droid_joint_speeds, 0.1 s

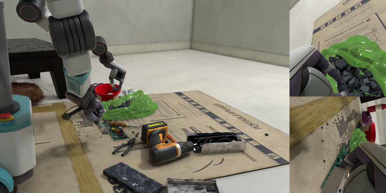R joints 41 6 -90 59 -43 -23 26, 375 126 72, 56 -6 -83, -1 100 -8, 36, tips 15 6 123, 14 82 123, 7 32 70, -8 29 64, -17 31 56. L joints 22 35 -11 72 18 -33 32, 523 428 145, -7 -2 -100, -94 -34 7, 3, tips 15 -29 122, 16 -62 122, 7 -33 70, -8 -29 64, -17 -31 56. Torso joints 6. Camera 132 -955 530, 34 89 -29, 94 -35 3

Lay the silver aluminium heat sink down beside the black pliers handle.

[-0.05, -0.09, 0.01, -0.31, -0.60, 0.18, 0.42, 0.78, 0.000, 0.000, 0.000, 0.000, 0.000, 0.000, 0.000, 0.000, 0.000, 0.000, 0.000, 0.000, 0.000, 0.000, 0.000, 0.09, -0.07, -0.06, -0.21, -0.01, 0.12, -0.04, 1.00, 0.000, 0.000, 0.000, 0.000, 0.000, 0.000, 0.000, 0.000, 0.000, 0.000, 0.000, 0.000, 0.000, 0.000, 0.000, 0.002]
